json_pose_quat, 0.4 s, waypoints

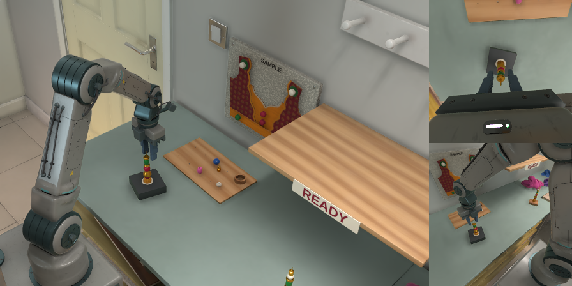R 478 152 1003, 1 0 -100, 1 -100 0, 31. Base. Camera -308 -917 2101, 56 55 -62, 73 -68 4
{"arm": {"position": [0.478, 0.152, 1.003], "rotation": [0.000, -1.000, -0.003, -0.006], "gripper": 0.031}, "base": [0.000, 0.000, 0.000]}

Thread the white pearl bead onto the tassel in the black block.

{"arm": {"position": [0.585, 0.062, 0.957], "rotation": [0.001, -1.000, -0.002, -0.006], "gripper": 0.028}}
